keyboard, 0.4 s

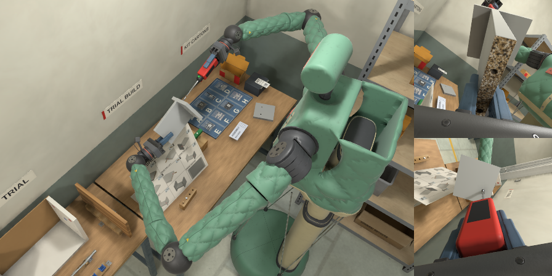R 46 1208 1287, -57 40 -72, -25 -91 -32, 42. L -128 1392 1032, 70 -21 68, 55 -45 -70, 16. Base. Camera 2596, 3 81 59, 100 -4 0

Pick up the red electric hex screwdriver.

R> s1 x10 L> x16
